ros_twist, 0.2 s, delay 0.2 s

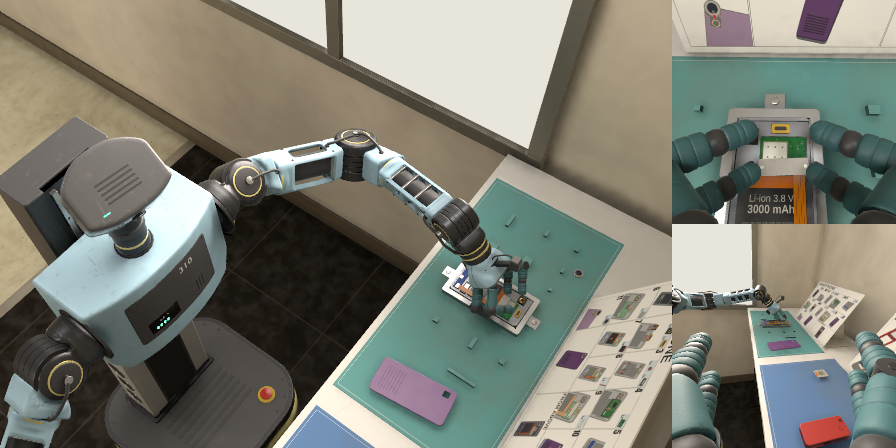R 391 -335 289, 27 96 -7, 96 -26 10, 112, tips 19 -66 131, 19 66 131, -19 66 131, -19 -66 131. L 618 401 36, 69 -1 -73, -1 -100 0, 34, tips 19 25 109, 19 -25 110, -19 -25 110, -19 25 110. Base. Camera 763 -325 1290, -36 45 -82, 80 59 -3

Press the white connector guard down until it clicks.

right_twist: {linear: {x: 0.000, y: 0.000, z: 0.000}, angular: {x: 0.00, y: 0.00, z: 0.00}}
right_gripper: {position: 0.112}
right_thumb: {thumb_x: 0.000, thumb_y: 0.000, thumb_z: 0.000}
right_index: {index_x: 0.000, index_y: 0.000, index_z: 0.000}
right_middle: {middle_x: 0.000, middle_y: 0.000, middle_z: 0.000}
right_ring: {ring_x: 0.000, ring_y: 0.000, ring_z: 0.000}
left_twist: {linear: {x: 0.000, y: 0.000, z: 0.000}, angular: {x: 0.00, y: 0.00, z: 0.00}}
left_gripper: {position: 0.019}
left_thumb: {thumb_x: 0.000, thumb_y: -0.021, thumb_z: -0.001}
left_index: {index_x: 0.000, index_y: 0.019, index_z: 0.001}
left_middle: {middle_x: 0.000, middle_y: 0.023, middle_z: 0.001}
left_ring: {ring_x: 0.000, ring_y: -0.017, ring_z: 0.004}
cmd_vel: {linear: {x: 0.000, y: 0.000}, angular: {z: 0.00}}
